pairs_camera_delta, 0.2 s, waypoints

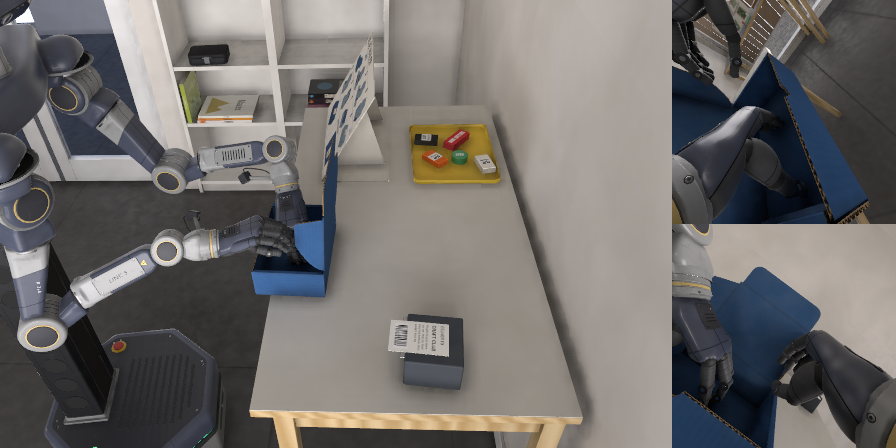R -117 47 1245, 77 40 49, 62 -66 -42, 27, tips 15 26 124, 21 69 126, 4 67 126, -12 68 121, -27 70 109. L -97 51 1414, 28 75 60, 4 -63 77, 96, tips 16 12 122, 21 -100 126, 4 -106 125, -13 -107 122, -28 -104 102. Base. Camera 1768, -5 -76 -65

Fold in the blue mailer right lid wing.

R: position x=+1 y=+1 z=+2 rotation rx=+0.0 ry=-0.2 rz=+0.2 grip=-1 thumb thumb_x=+0 thumb_y=+0 thumb_z=+0 index index_x=+0 index_y=-1 index_z=+0 middle middle_x=+0 middle_y=+0 middle_z=+0 little little_x=+0 little_y=+0 little_z=+0 | L: position x=-2 y=+10 z=+11 rotation rx=+0.1 ry=-0.1 rz=+1.0 grip=-11 thumb thumb_x=+2 thumb_y=-5 thumb_z=+1 index index_x=+3 index_y=+9 index_z=+2 middle middle_x=+0 middle_y=-1 middle_z=+0 ring ring_x=+0 ring_y=+0 ring_z=+0 little little_x=+0 little_y=+0 little_z=+0 | base forward=+0 left=+0 turn_left=+0.0
